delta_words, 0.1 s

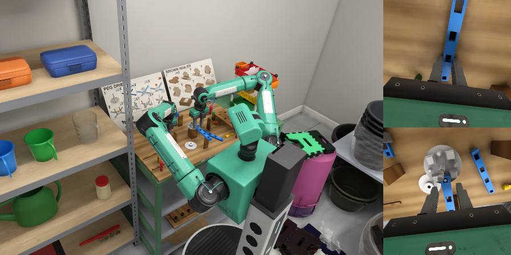R 112 1038 1419, 0 100 0, 82 0 58, 36. L -68 1137 1433, 0 100 2, 85 -1 53, 18. Base. Camera 1166, 4 60 80, 100 -7 0

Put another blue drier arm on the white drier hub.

R right 5 up 14 away 1 ccw 7 L right 0 close 18 B500500500
